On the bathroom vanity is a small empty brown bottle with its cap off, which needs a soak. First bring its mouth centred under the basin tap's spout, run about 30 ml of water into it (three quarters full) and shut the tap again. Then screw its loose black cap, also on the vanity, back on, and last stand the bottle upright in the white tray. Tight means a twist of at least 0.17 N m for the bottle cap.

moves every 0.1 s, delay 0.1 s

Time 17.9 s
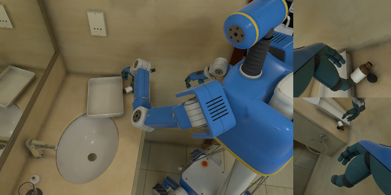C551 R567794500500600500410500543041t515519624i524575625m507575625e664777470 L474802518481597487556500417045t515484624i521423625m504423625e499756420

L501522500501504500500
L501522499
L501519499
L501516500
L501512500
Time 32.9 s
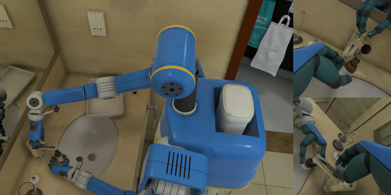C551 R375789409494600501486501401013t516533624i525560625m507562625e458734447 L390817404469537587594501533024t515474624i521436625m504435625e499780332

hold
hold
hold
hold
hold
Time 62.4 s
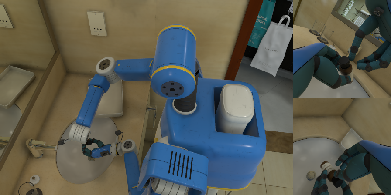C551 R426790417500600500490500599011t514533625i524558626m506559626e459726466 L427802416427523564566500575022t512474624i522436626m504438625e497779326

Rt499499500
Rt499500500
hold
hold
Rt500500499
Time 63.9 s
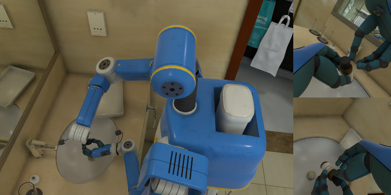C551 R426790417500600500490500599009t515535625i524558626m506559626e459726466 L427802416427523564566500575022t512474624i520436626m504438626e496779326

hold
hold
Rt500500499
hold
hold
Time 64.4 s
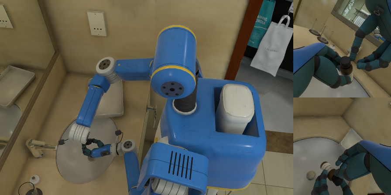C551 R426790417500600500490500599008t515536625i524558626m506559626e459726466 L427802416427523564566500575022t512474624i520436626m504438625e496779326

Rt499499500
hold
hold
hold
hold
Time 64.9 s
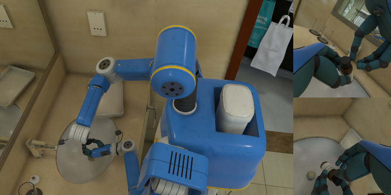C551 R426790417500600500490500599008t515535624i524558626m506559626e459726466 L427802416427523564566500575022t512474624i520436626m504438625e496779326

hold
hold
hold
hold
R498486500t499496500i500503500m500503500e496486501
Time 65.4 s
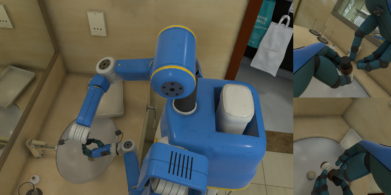C551 R426790417500600500490500599008t515535624i524558626m506559626e459726466 L427802416427523564566500575022t512474624i520436626m504438625e496779326

R495473500500499500500t499482500i500515500m500515500e492473501
R493469499500492501500t500480500i500517500m500517500e492467503
R493476498500485500500t501486500e495472505
R493483498500478500500t501495500e498478507
R494490498500474500500e501483510 L501498499i500522492m500511496
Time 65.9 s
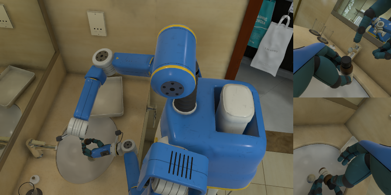C551 R423779417500600500475500597043t515517624i524575626m506575626e456714468 L427802416427523564566500575022t512474624i520436626m504438625e496779326

R495494497500473500500e503487512 L502498493498500498500
R497496495500472500500e503486511 L504498487497500496500
R499498493500472500500 L505498482496499494500
R500498492500472501500 L505497479495498493500
R501499493499472501500 L505498476494498491500
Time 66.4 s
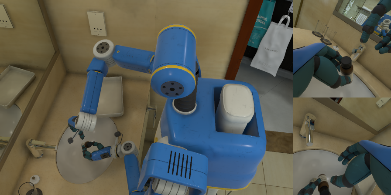C551 R421777415500600500435500576044t515517625i524576626m506576626e457706473 L428802411428530563566500575021t511474624i524437626m503438626e498779321

R502499495499472500500 L505498475493498491500e504498482
R502500495500472500500 L506498474493497491500e503498483
R502500494500472500500 L506497475493497491500
R503500493500472500500e509490516 L505497474494498491500
R503499494500473500500e509489515 L505498474494498491500
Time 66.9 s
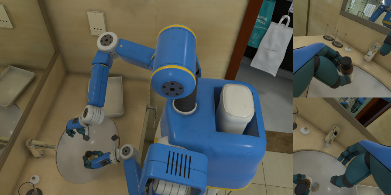C551 R421778412500600500404500529044t515517625i524576626m506576626e461702481 L431802397433551554562498578021t511474624i524437626m503438626e501779312

R504500494500473500500e509491514 L505498474493497491500
R504501493499472500500e509493514 L505497475493497491500
R504501492499472500500e509493512 L505498474493497491500e501496494
R504501493500472500500e508492510 L506499474493498491500
R504500493500472501500e506492506 L505500474493498491500
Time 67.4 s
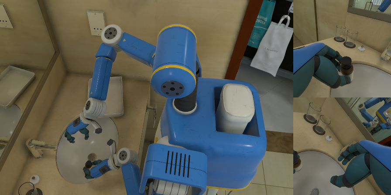C551 R423779408500600500402500479044t515517625i524576626m506576626e466697488 L433802383441567544558497582021t511474624i524437626m503438626e503777305

R503500492499472500500e504488505 L505500476494498491500e509500493
R503500492499472500500e502486501 L504502478494498492500e517504498
R504500493500472500500e499483496 L504504479495498493500e522504501
R505500493500474500500e496481492 L504505482496498494500e521503503
R504501493500476500500e493477486 L504505485496498495500t506471491i496520493e519503505
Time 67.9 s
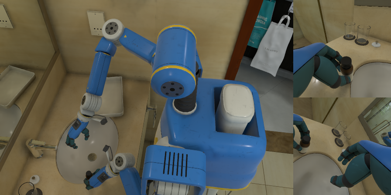C551 R424780405500600500422500437044t515517625i524576626m506576626e467691489 L436804371450579536555497583021t511474624i524437626m503438626e509778301

R503501494500480500500 L503504488496499496500e515503505
R502500495500485500500 L502503490497499497500e511502504
R501499498500492500500 L501501494m501510496e506501502
R501498499500497500500 Lt505472491i499520492m501509496
L501499500t505473492i499520493
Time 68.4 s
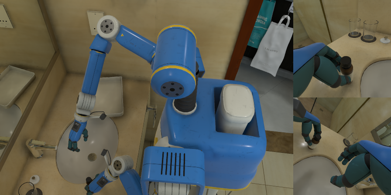C551 R425780402500600500446500416044t515517625i524576626m506576626e464680482 L437807365455584530553498585021t512474624i521436627m503439626e517779303

Lt504474492i499519493
Li498518493
Lt504474492m501508497
Li498517494
L502499500
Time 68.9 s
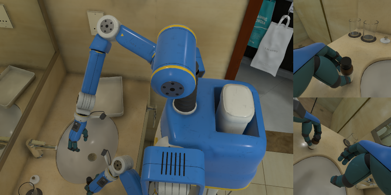C551 R425780402500600500446500416044t515517625i524576626m506576626e464680482 L437807365455584530553498585021t511474625i523437626m504439626e517779303

hold
hold
hold
Lt506474492i497518493m501509496
hold
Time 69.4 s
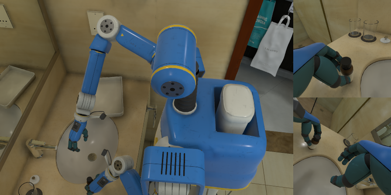C551 R425780402500600500446500416044t515517625i524576626m506576626e464680482 L437807365455584530553498585021t511474624i523437626m504438626e517779303

hold
hold
Lt506473491i498519493
hold
hold
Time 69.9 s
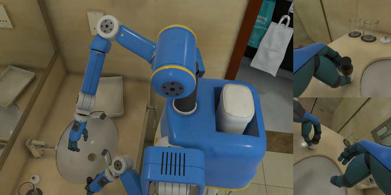C551 R425780402500600500446500416044t515517625i524576626m506576626e464680482 L437807365455584530553498585022t512474625i522437626m504439626e517779303

hold
hold
hold
hold
hold
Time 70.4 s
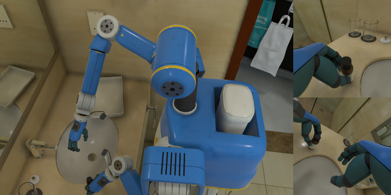C551 R425780402500600500446500416044t515517625i524576626m506576626e464680482 L437807365455584530553498585022t512474625i523437626m504439626e517779303

hold
L500501499501500498500
L500504498503500497500
L500505499
L501504499
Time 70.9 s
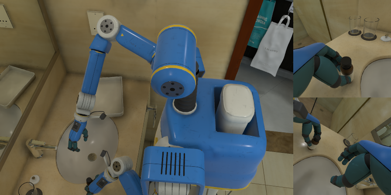C551 R425780402500600500446500416044t515517625i524576626m506576626e464680482 L437809365457584532553495585022t512474625i523437626m504439626e517779303

L501503500
L501502500
hold
Lt505471491m500510496
R501499500
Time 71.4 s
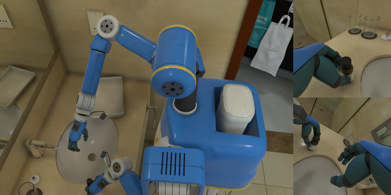C551 R425780402500600500446500416044t515517625i524576626m506576626e464680482 L437810365457584532553495585022t512474625i523437626m504439626e518778302

hold
hold
hold
hold
Lt506472491m501509496
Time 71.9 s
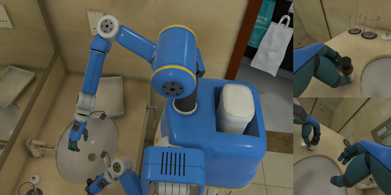C551 R425780402500600500446500416044t515517625i524576626m506576626e464680482 L437810365457584532553495585021t512474625i523437626m504439626e518778302

hold
hold
hold
hold
hold
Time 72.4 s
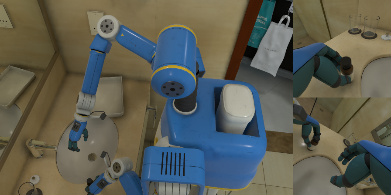C551 R425780402500600500446500416044t515517625i524576626m506576626e464680482 L437810365457584532553495585022t512475625i523437626m504439625e518778302

hold
hold
hold
Lt504476493i498516494m500508497
Lt502490498i499507498m500503499
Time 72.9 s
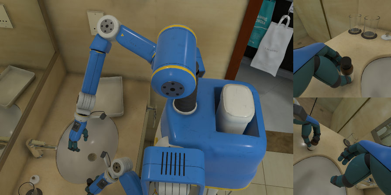C551 R425780402500600500446500416044t515517625i524576626m506576626e464680482 L437810365457584532553495585022t512475625i523437626m504439625e518778302

Lt500501500i500499500m500499500
Lt500503500i500497500m500497500
Lt500504500i500496500m500495500
Lt502512499i500485499m500486500
Lt503513499i499485499m500484500
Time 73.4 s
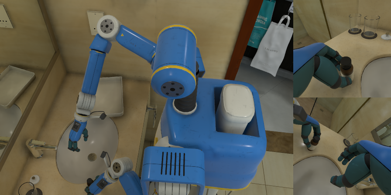C551 R425780402500600500446500416044t515517625i524576626m506576626e464680482 L437810365457584532553495585028t512478625i523434626m504436625e518779302

Lt502506500i499490499m500488500
Lt501500500
Lt501497500i499500500
hold
hold
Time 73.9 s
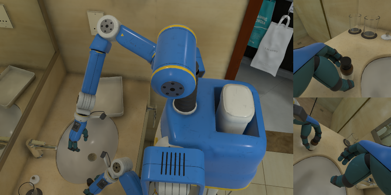C551 R425780402500600500446500416044t515517625i524576626m506576626e464680482 L437810365457584532553495585050t515486624i522421625m504421626e518779302

Li500501500
hold
hold
L501499499502500504500
R501499499 L502500499505499510500
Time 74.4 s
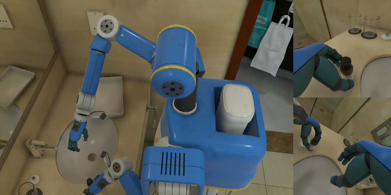C551 R425780402500600500446500416044t515517625i524576626m506576626e464680482 L437810365457584533553495585049t515486624i521421625m504421626e518779303

R504502490500498500500 L503500499508499515500
R508505478500497500500 L503500499510499517500
R511508467500496500500 L503501499510500518500
R512511461500495500500 L503501499510500519500
R513512458500494501500 L503501499511499520500e511496492
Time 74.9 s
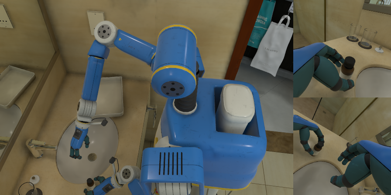C551 R428783392500600500450500413044t515517625i524576626m506576626e461684478 L437810365435563543553497584049t515486624i521421625m504421626e526776297

R514512459500494501500 L503501499511499519500
R514511460500495500500 L502501500510499518500
R512510463500495500500 L502501500509500517500
R510508469500495500500 L502501500508500514500
R508506476 L502500501506500511500
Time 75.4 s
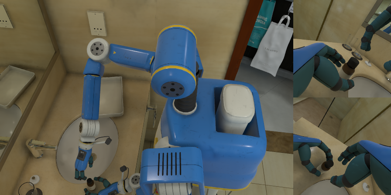C551 R435790372500600500459500409044t515517625i524576626m506576626e453696465 L437810365419530551553500585049t515486624i521421625m504421626e530775295

R506503485500498501500 L501499501504500507500
L501499501
hold
hold
hold
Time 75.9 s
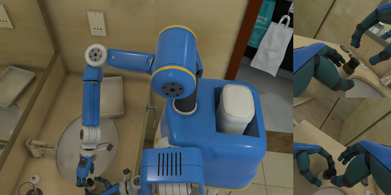C551 R436791366500600500461500408044t515517625i524576626m506576626e451699459 L437810366417521552553500584049t515486624i521421625m504421626e529776296

hold
hold
hold
hold
R500500503 L500499500500499500500t500491500i500510500m500510500
